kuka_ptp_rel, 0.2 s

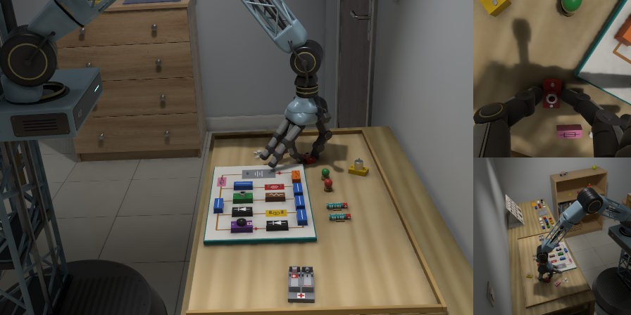R joints -14 51 -17 95 22 37 143, 770 22 34, 0 0 -100, -93 -38 0, 25, tips 0 -26 176, 30 124 157, 0 23 178, -30 120 161. Torso joints 488. Base. Camera 578 -1379 708, -1 90 -43, 100 -2 -6

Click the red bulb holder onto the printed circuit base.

GRIP(9.7)
SET_index({index_x 0.0, index_y -2.0, index_z 2.0})
SET_middle({middle_x 0.0, middle_y -3.2, middle_z -2.2})
SET_ring({ring_x 0.0, ring_y -1.8, ring_z 1.3})
